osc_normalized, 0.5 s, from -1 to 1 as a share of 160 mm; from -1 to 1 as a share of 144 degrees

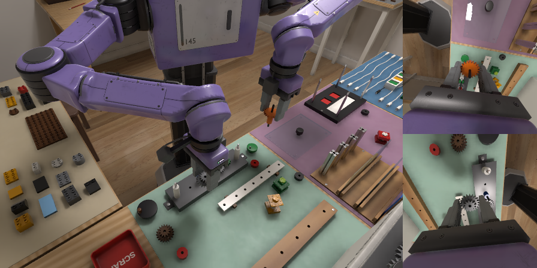R 507 -140 917, 1 0 -100, -94 -35 -1, 42. L 387 97 965, 0 0 -100, 95 33 -1, 42. Base. Camera 829 -254 1404, -67 22 -71, 31 95 0

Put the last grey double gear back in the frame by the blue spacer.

[-0.210, 0.007, 0.036, 0.000, 0.000, 0.015, 0.31, 0.000, 0.000, 0.000, 0.000, 0.000, 0.000, 0.31, 0.000, 0.000, 0.000]
